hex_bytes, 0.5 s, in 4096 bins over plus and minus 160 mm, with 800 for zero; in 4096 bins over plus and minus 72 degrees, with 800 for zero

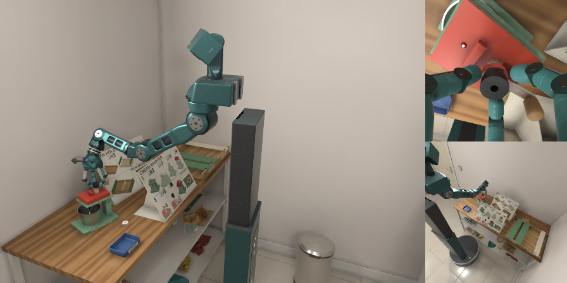R -571 803 1428, 0 100 0, 54 0 84, 37, tips 0 -27 152, 23 13 152, -23 13 152. Base. Camera 1861, 1 37 93, 100 -2 0

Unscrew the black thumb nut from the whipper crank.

7FC7FD8007FF802E34BF08008008007F97F87FD80F7F47FF800800800
